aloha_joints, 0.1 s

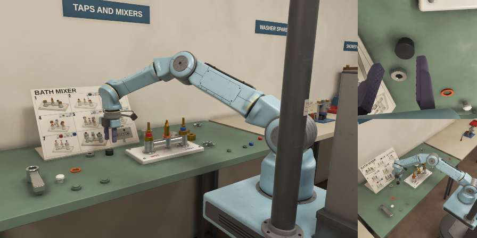R joints -14 61 25 58 -46 78 -84, 670 282 71, 0 0 -100, -99 -17 0, 47. Torso joints 532. Base. Camera -388 697 397, 80 -56 -21, -57 -82 1
[-0.247, 1.057, 0.442, 1.011, -0.805, 1.366, -1.473, 0.65, 0.532, 0.000, 0.000, 0.000]

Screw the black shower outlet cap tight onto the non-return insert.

[-0.256, 1.078, 0.438, 0.992, -0.806, 1.361, -1.467, 0.65, 0.531, 0.000, 0.000, 0.000]
